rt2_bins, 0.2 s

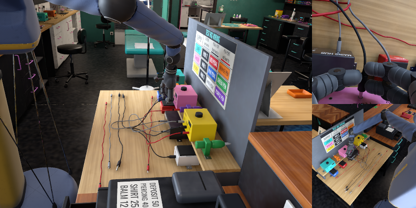R 800 -312 939, 4 25 -97, 11 96 25, 3, tips 0 -15 159, 15 10 160, -15 12 161. Base. Camera 304 -1469 1501, 32 85 -43, 94 -33 5

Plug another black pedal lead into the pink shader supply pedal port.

0 132 127 128 128 128 128 255 128 128 128 128 128 128 128 128 128 128 128 128
